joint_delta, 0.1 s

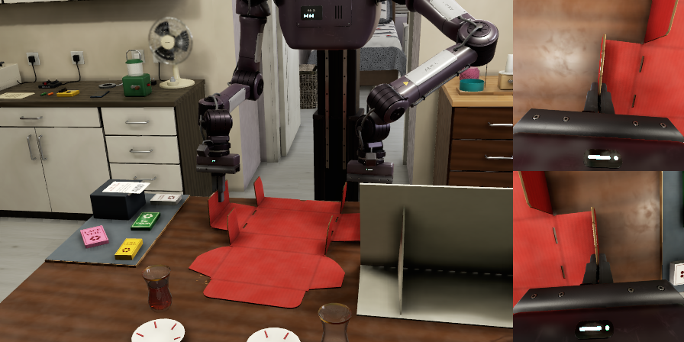R joints -1 7 2 91 -39 -77 36, 461 -228 60, 17 1 -99, 2 -100 0, 2. L joints 52 42 -87 89 -56 -33 127, 450 180 59, 17 0 -98, 2 -100 1, 2. Torso joints 849. Base. Camera 1732 338 658, -88 -31 -35, -32 95 -5

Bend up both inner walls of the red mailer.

R499499498505501496502498 L501504501504496499502498 B500500500
